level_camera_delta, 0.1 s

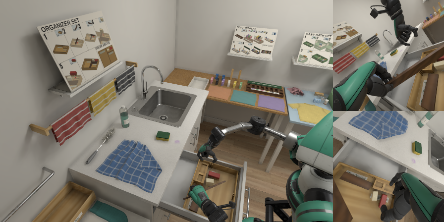R 257 929 762, 31 92 -23, -75 39 54, 39, tips 15 10 115, 15 85 116, 6 43 74, -10 40 66, -21 39 59. L 156 943 556, -21 88 42, 32 47 -83, 2, tips 14 -39 125, 22 -56 125, 4 -55 125, -10 -43 56, -22 -42 51. Base. Camera 1164, 1 59 81, 100 -1 0

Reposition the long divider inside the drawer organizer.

R500504498503496505500t500500500i500500500m500500500r500500500l500500500 L496500486492512498498t503469485i498515493m501516491r500501500l500500500 B500500500
